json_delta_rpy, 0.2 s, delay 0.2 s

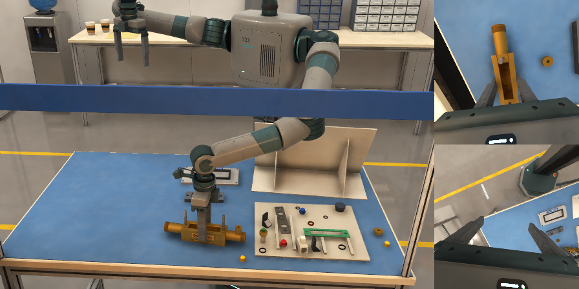R 384 -436 407, 0 0 -100, 0 100 0, 128. L 731 151 28, 0 0 -100, -93 -36 0, 50. Base. Camera 1619 788 889, -74 -49 -45, -55 83 0

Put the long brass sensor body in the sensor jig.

{"right": {"position": {"x": -0.7, "y": 0.0, "z": 0.2}}, "left": {"position": {"x": -17.4, "y": -10.6, "z": 15.3}, "rotation": {"roll": -0.5, "pitch": -0.2, "yaw": -9.4}, "grip": 0.31}}
